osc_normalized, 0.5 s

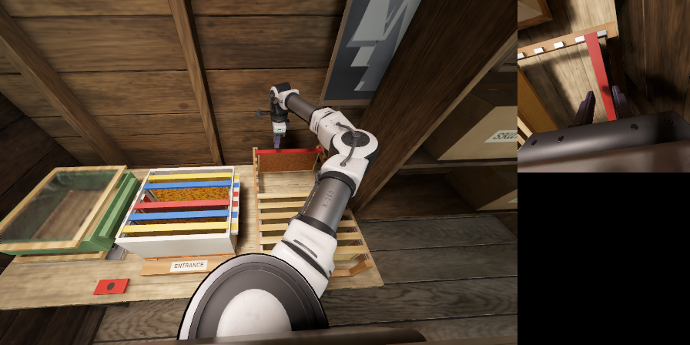R 865 -118 224, 0 0 -100, 100 -1 0, 32. Base. Camera 248 -4 732, 65 -4 -76, -5 -100 0

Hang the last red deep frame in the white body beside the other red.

[-0.005, -0.343, -0.261, 0.000, 0.000, 0.000, 0.41, 0.000, 0.000, 0.000]
